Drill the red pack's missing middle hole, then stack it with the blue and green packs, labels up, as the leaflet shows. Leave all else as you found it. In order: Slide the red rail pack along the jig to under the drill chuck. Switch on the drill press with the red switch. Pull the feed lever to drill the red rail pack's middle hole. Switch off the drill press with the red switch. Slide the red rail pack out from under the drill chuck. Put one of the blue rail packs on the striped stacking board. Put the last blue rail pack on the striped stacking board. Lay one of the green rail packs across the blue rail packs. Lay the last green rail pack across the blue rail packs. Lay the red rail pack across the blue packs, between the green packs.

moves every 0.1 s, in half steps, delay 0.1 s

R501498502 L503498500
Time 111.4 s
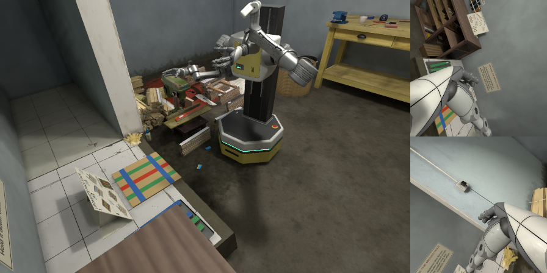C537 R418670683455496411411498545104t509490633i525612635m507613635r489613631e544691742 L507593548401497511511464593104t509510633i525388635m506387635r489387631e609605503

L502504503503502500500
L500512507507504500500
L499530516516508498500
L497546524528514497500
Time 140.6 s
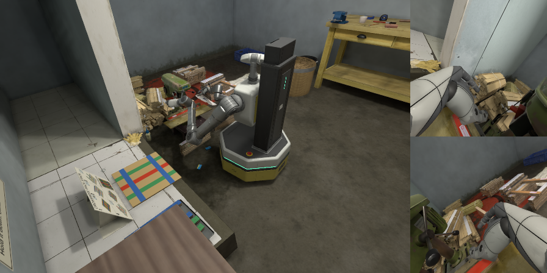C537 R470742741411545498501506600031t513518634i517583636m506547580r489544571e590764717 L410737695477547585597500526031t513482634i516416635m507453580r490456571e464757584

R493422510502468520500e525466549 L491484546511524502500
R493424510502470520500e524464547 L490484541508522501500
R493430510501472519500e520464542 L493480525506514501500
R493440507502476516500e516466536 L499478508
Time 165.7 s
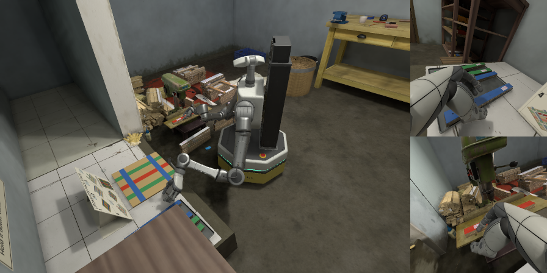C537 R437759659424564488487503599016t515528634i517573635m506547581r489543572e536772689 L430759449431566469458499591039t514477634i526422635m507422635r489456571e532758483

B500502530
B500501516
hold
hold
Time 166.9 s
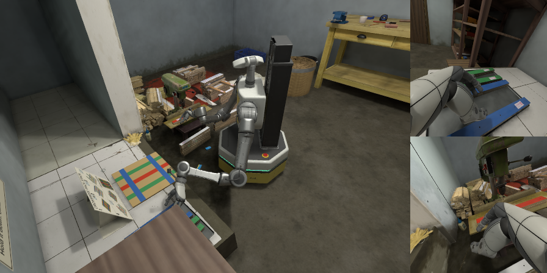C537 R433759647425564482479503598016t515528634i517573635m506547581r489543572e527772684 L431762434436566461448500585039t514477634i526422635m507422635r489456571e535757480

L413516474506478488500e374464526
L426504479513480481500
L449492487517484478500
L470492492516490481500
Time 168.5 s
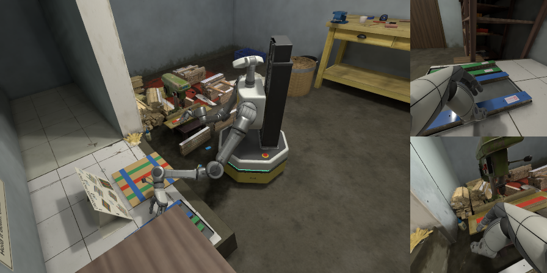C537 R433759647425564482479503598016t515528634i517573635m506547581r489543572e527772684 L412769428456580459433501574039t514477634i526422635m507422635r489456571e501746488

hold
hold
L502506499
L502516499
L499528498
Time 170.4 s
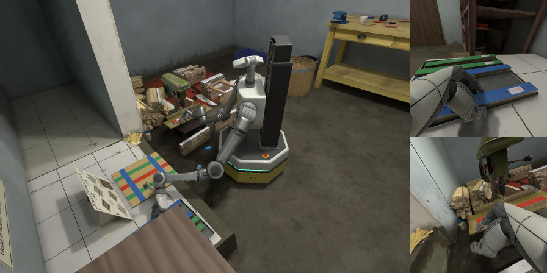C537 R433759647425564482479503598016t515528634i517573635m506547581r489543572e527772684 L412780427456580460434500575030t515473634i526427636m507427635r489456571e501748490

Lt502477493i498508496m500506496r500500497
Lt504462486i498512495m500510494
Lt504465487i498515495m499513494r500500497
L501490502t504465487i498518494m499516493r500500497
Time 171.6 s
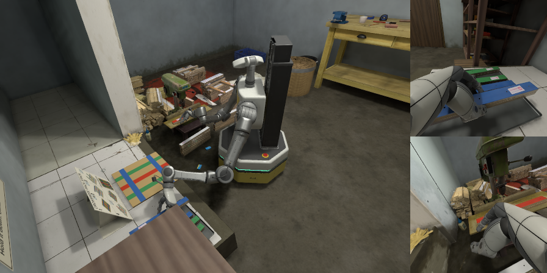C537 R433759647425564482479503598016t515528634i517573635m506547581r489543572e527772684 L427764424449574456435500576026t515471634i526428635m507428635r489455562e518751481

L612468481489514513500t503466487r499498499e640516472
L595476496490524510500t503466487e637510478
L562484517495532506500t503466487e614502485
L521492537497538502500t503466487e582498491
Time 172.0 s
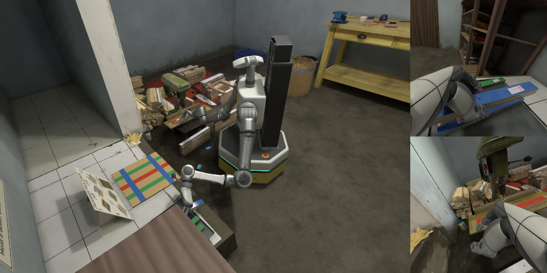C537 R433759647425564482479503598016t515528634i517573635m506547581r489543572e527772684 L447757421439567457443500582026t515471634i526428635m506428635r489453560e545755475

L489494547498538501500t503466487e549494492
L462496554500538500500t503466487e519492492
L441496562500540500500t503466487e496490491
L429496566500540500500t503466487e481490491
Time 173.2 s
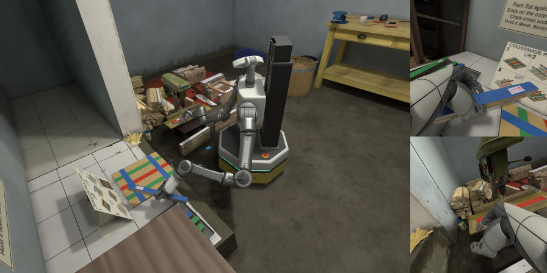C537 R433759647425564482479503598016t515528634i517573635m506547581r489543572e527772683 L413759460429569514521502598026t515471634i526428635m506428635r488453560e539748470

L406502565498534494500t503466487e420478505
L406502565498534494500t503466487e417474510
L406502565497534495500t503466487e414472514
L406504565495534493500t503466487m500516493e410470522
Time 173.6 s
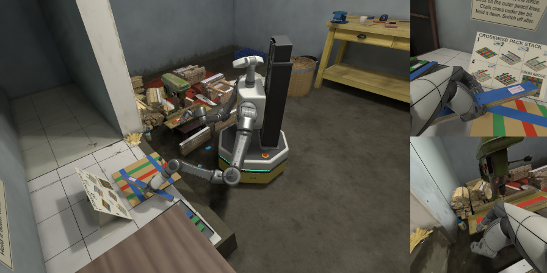C537 R433759647425564482479503598016t515528634i517573635m506547581r489543572e527772683 L394761474438572530544501590026t515471634i526428635m506428635r488453560e523744471

L406504565495534493500t502466487e408468529
L404504566495532493500t502466487e404464537
L404506566493532493500t502466487
L413512560493530493500t502466487
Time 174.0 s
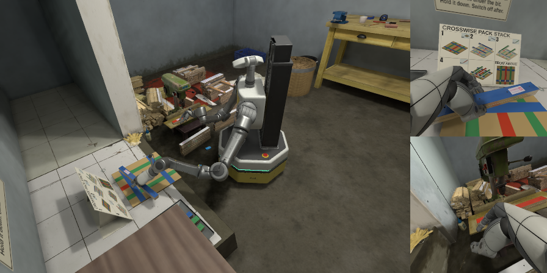C537 R433759647425564482479503598016t515528634i517573635m506547581r489543572e527772684 L375763488450576541565501576026t515471634i526429635m508428635r488453560e505737477

L428520547494524495500t502466487
L453526531495514496500t502466487
L476526515t503466487
L493518505500502500500t503466487
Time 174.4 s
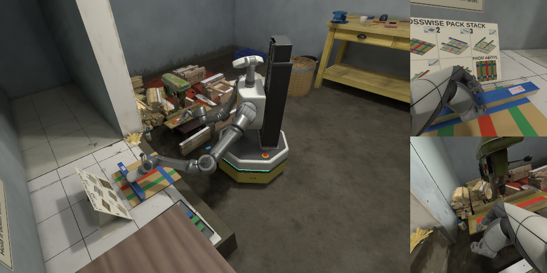C537 R433759647425564482479503598016t515528634i517573635m506547581r489543572e527772684 L361769498461580546577501564026t515471634i526429635m508428635r488453560e489732486

L500506500t503466487
Lt503466487
Lt503466487
Lt503466487
Lt503466487
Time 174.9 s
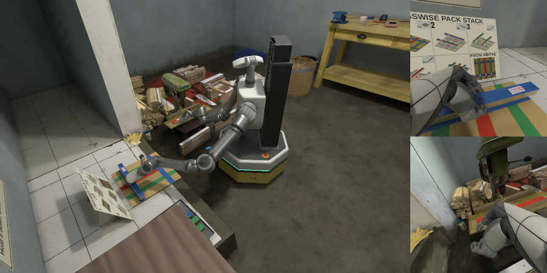C537 R433759647425564482479503598016t515528634i517573635m506547581r489543572e527772684 L360772499462580546578501563026t515471634i526429635m508428635r488453560e488732488

Lt503466487
L500500500t503466487
L498508501497498500500t503466487
L497518502t503466487
L497522502497498500500t503466487i497517495
L497522500t503466487
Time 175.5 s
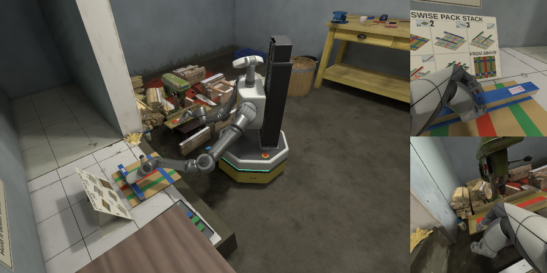C537 R433759647425564482479503598016t515528634i517573635m506547581r489543572e527772684 L359774499462580545577501564026t515471634i526429635m508428635r488453560e487733490

L499514498t503466487
L500506500t503466487
Lt503466487
Lt503466487
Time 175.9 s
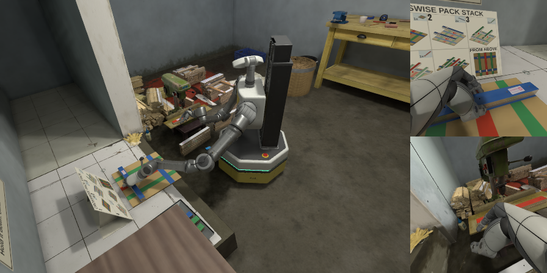C537 R433759647425564482479503598016t515528634i517573635m506547581r489543572e527772684 L358778499461581545577501564026t515471634i525428635m508428635r488453560e487734492

Lt503466487i498518494
Lt503466487
L500496500t503466487
Lt503466487
Lt503466487
Lt503466487
Lt502469489i498516495m498515494
L503498500t501486496i499507498m499507497
Lt500501500i499500500m501500500
Li500499500m501499500
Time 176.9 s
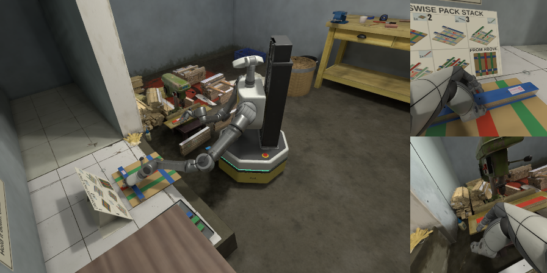C537 R433759647425564482479503598016t515528634i517573635m506547581r489543572e527772684 L358778499461581545577501564027t515472634i526428635m507428635r488453560e487734492

L501498502
Lt500500499i500499500m500499500
Lt500501500i500498500m500498500
Lt499505500i500494500m500494500r500501502
Li500495500m499495500r500500504
Lt499503501i500497500m499498500r501502507
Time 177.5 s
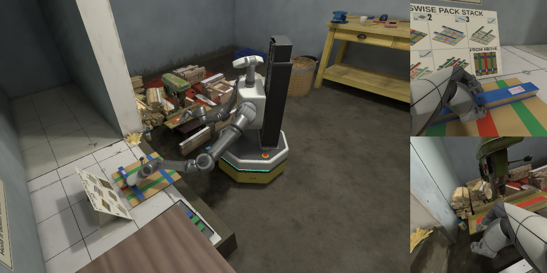C537 R433759647425564482479503598016t515528634i517573635m506547581r489543572e527772684 L359778499461581544577501564034t514475633i526424636m508424635r488453561e487735492

Lt500500501r501503510
Lt500499500r501503507
Li499501500r500500503
Lr500500501
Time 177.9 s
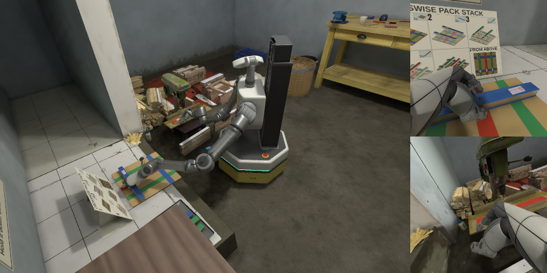C537 R433759647425564482479503598016t515528634i517573635m506547581r489543572e527772684 L359778499461581544577502564040t514477634i526421636m507422635r490457571e487735492

L501496502
L501488502
L502476499
L506456491501496502500
L512436482505490504500
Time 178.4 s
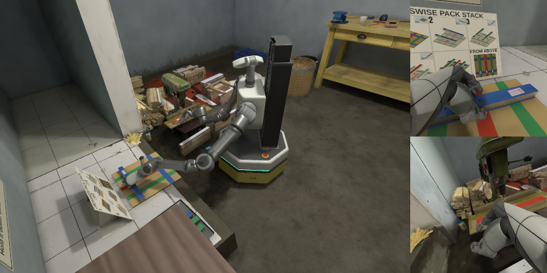C537 R433759647425564482479503598016t515528634i517573635m506547581r489543572e527772684 L359776498461581544577501564039t514477634i525422636m507422635r490457572e487734491

L519426462509482509500
L528424443511474512500
L539438430512468513500
L543450425510464515500
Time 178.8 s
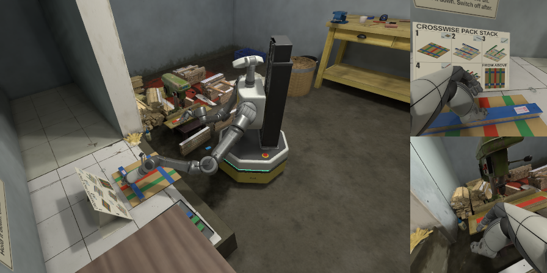C537 R433759647425564482479503598016t515528634i517573635m506547581r489543572e527772684 L363761489450575543566502575039t514477634i525422636m507422635r490457572e492734485

L546462423509464513500e545522477
L547468422505462511500e540518481
L549476421504462509500
L552482421503462508500
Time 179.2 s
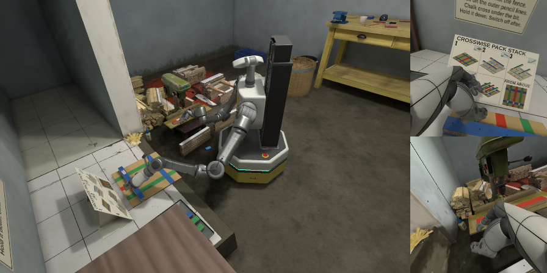C537 R433759647425564482479503598016t515528634i517573635m506547581r489543572e527772684 L371753473434568531544502590039t514477634i525422636m507422635r490457572e502738479

L555488422502460506500
L556492420500460503500
L559496421500460500500e524512495
L560498423500460500500e523510494
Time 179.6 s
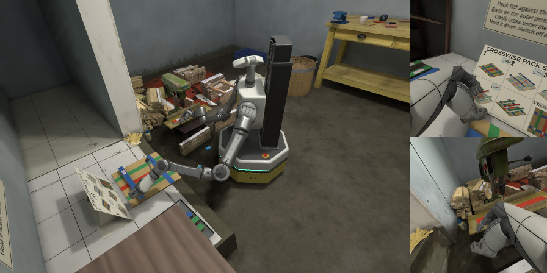C537 R433759647425564482479503598016t515528634i517573635m506547581r489543572e527772684 L382751455426566513518502598039t514477634i525422636m507422635r490457572e509742478

L563500426500460500500e521510495
L565500426500460500500e518510497
L568500427499460498500e516508498
L569504428499458498500e513506498
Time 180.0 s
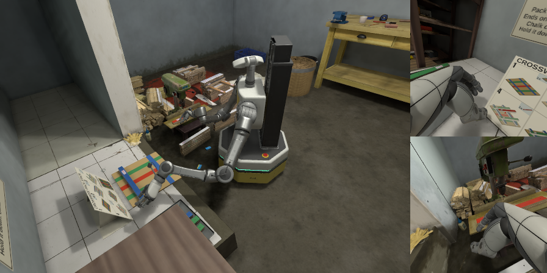C537 R433759647425564482479503598016t515528634i517573635m506547581r489543572e527772684 L395751439425565492491501600039t514477634i525422636m507422635r490457572e515744476

L569510431502458496500
L570516433503460493500
L571522437503462490500
L572528439503462488500
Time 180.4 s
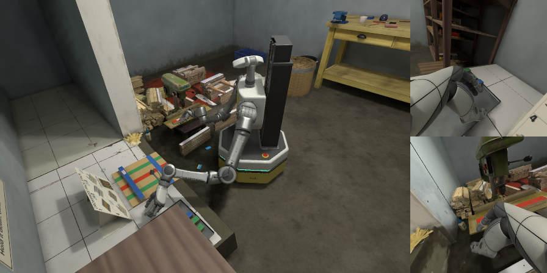C537 R433759647425564482479503598016t515528634i517573635m506547581r489543572e527772684 L410753424432568473463501593039t514477634i525422636m507422635r490457572e517745476

L569534441506462488500e497498500
L568540444508462487500e494496499
L563542450510466486500
L555542460510470486500
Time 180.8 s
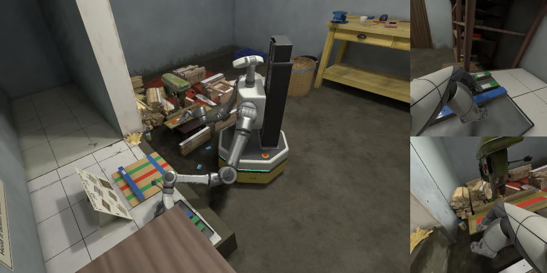C537 R433759647425564482479503598016t515528634i517573635m506547581r489543572e527772684 L424761411446574460441500581039t514477634i525422636m507422635r490457572e518745475

L541534471507478490500
L526522481504486492500
L513508491502492496500
L506502498
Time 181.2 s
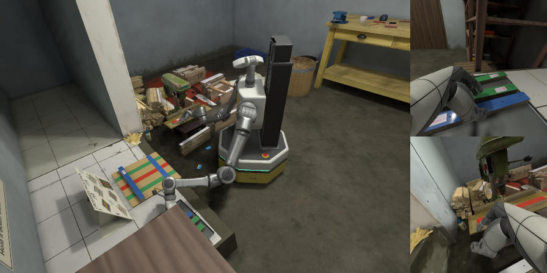C537 R433759647425564482479503598016t515528634i517573635m506547581r489543572e527772684 L432768406457580457430501572039t514477634i525422636m507422635r490457572e517745476

hold
hold
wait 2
L498506501502500499500
L497516502
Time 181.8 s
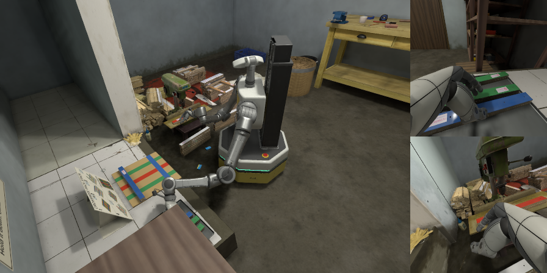C537 R433759647425564482479503598016t515528634i517573635m506547581r489543572e527772684 L432768406458580457430501571039t514477634i525422636m507422635r490457572e516745476

L495524503
L496524505500502500500
L498522504
L500516503
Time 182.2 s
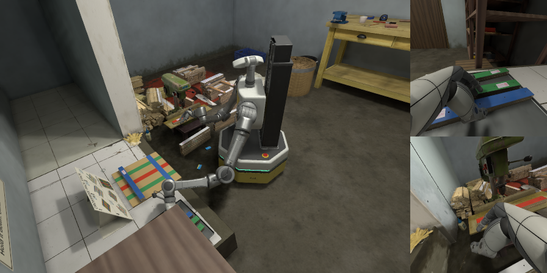C537 R433759647425564482479503598016t515528634i517573635m506547581r489543572e527772684 L431774406458580458430501572039t514477634i525422636m507422635r490457572e515746478

L498510504
L496504505
L493500507
L491500511
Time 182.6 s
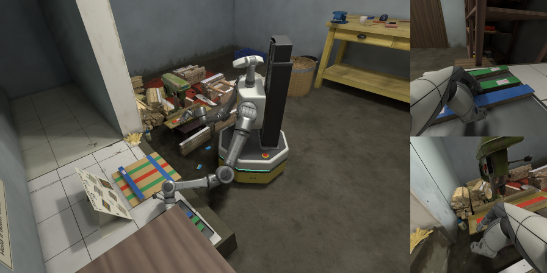C537 R433759647425564482479503598016t515528634i517573635m506547581r489543572e527772684 L431776407458580458430501572039t514477634i525422636m507422635r490457572e515747479

L489498513
L489498513
L491496511
L491498511
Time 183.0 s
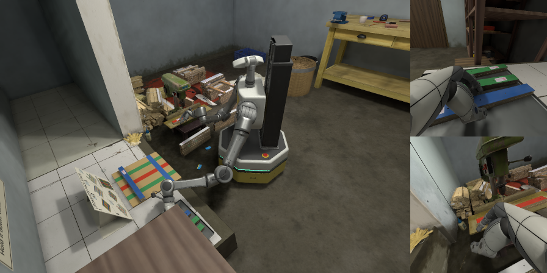C537 R433759647425564482479503598016t515528634i517573635m506547581r489543572e527772684 L429776409458580458430501572039t514477634i525422636m507422635r490457572e513747480

L496500505
L500504500
L503508498
L503512500
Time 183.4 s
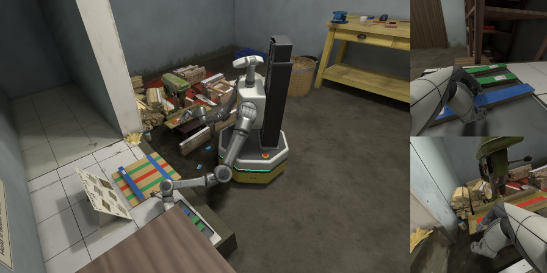C537 R433759647425564482479503598016t515528634i517573635m506547581r489543572e527772684 L428777410458580458430501572039t514477634i525422636m507422635r490457572e512747481

L503510500
L502508499
Le499496496
hold
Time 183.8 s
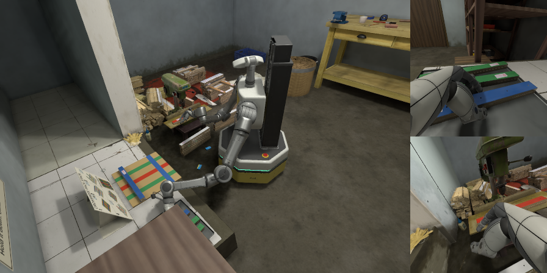C537 R433759647425564482479503598016t515528634i517573635m506547581r489543572e527772684 L428780410458580458430501572039t514477634i525422636m507422635r490457572e512748481

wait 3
Lt500499500i500502500m500502500
Lt501496500i500506500m500505500
Lt501492500i500509500m500508500
Lt502490501i500510500m500510500
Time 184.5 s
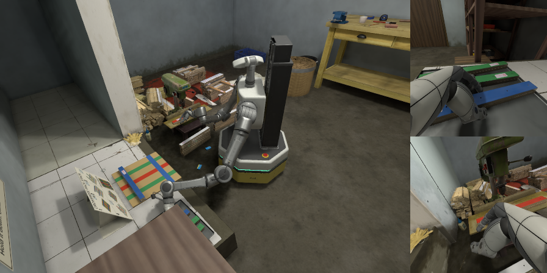C537 R433759647425564482479503598016t515528634i517573635m506547581r489543572e527772684 L428780410458580458430501572036t514476634i525424636m507424635r490457572e513748481

Lt501496501i500499500m500505500
Lt501488497i499507498m500505498r500500499
Lt503474491i498513495m499511494r500500497
Lt504464485i498520493m499517491
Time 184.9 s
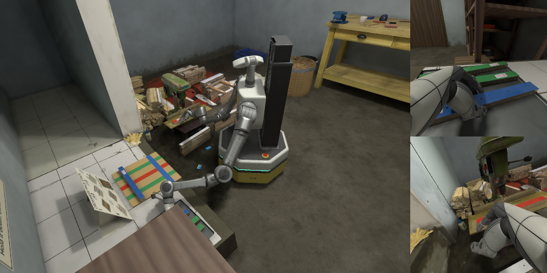C537 R433759647425564482479503598016t515528634i517573635m506547581r489543572e527772684 L428780410458580458430501572028t515472635i525428636m507428636r490457571e513748481

L501496502t504465486r500500497
L501486502t504464485i497521493m499518492r500500497
L502470503t504464486r500500497
L502444513498504501500t504464486r500500497
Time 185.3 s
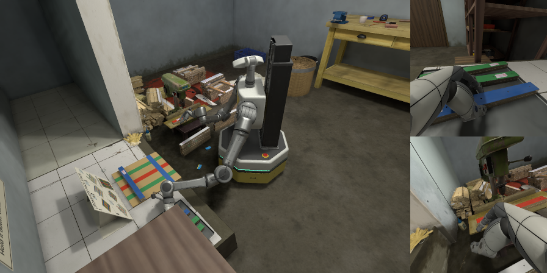C537 R433759647425564482479503598016t515528634i517573635m506547581r489543572e527772684 L428779410458580458430501572026t515472634i526429635m507429635r490457567e513748481

L504424529496508505500t504464486m499518493r500500497
L505410548493514507500t504463485r500499497
L507406561493520510500t504463485r500499497e542508483
L501408573491526511500t504463485e540506484
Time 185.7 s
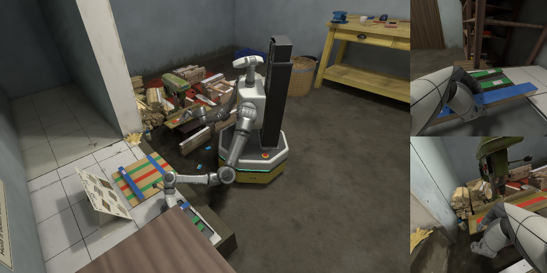C537 R433759647425564482479503598016t515528634i517573635m506547581r489543572e527772684 L429764417452578459436501577026t515472634i525429636m507429635r490456563e517748479

L494412578491530511500t504463485r500499498e532504490
L482424582494534512500t504463485e521504495
L473436583494536512500t504463485m499518492r499499499e515504497
L468448586495538511500t504463485r499498499e510504497
